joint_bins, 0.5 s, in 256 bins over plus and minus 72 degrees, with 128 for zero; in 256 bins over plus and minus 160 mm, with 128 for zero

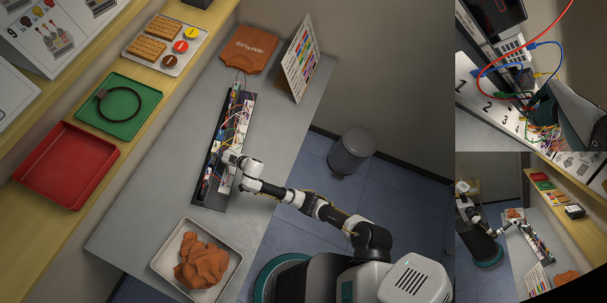R joints 25 31 93 -1 -71 -4, 550 -517 101, 4 -54 -84, 99 -10 12, 0, tips 15 39 125, 16 57 126, 7 45 65, -10 42 58, -21 40 53. Torso joints 316. Base. Camera 471 79 1352, 7 -45 -89, -98 -19 2

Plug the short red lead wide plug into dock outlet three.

127 127 127 126 130 129 0 128 131 127 128 125 127 128 128 128 128 128 128 128 128 128 128 128 128 128
